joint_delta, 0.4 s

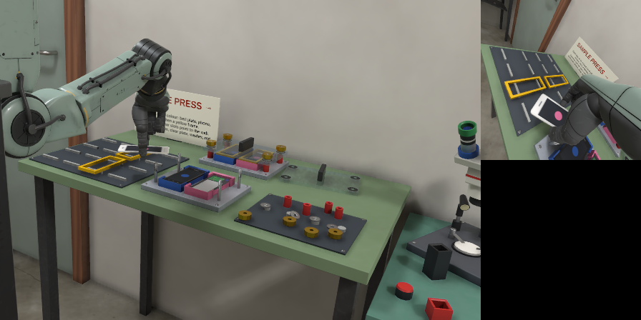R joints 12 -9 119 22 -80 -34, 486 7 92, 0 1 -100, 91 42 1, 35, tips 19 19 149, 19 92 150, 8 53 84, -14 50 74. Torso joints 736. Camera -491 -542 431, 91 27 -31, 31 -95 8

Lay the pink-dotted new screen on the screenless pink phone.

R487477524398548664485t500503500i500496500m500500500r500500500
